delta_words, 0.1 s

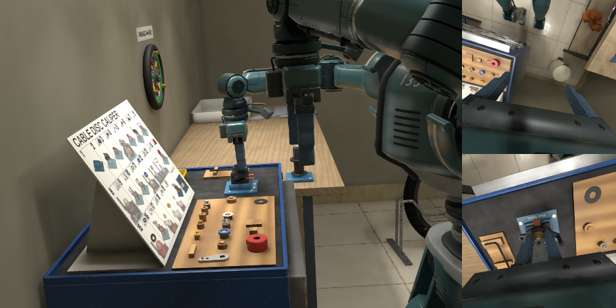R -3 395 1364, 4 100 0, -7 1 -100, 24. L 88 203 771, 0 100 0, 1 0 -100, 110. Base. Camera 466, -2 26 97, 100 8 0

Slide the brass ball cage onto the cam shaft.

R down 1 open 15 L right 0
